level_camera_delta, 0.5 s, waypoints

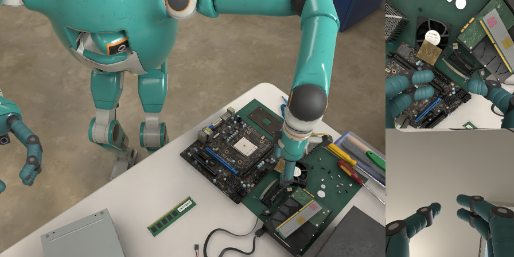R -269 467 263, 49 20 -85, 85 11 52, 21, tips 0 -21 144, 12 18 146, -12 18 146. L 220 740 450, 0 100 0, -10 0 -100, 42, tips 0 31 130, 12 -28 130, -12 -28 130. Camera 835, 0 79 61, 100 0 0

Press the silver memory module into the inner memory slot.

R508493513465480514504t500499501i500503500m500503500 L509500479500484500502t500500499i500498500m500498500
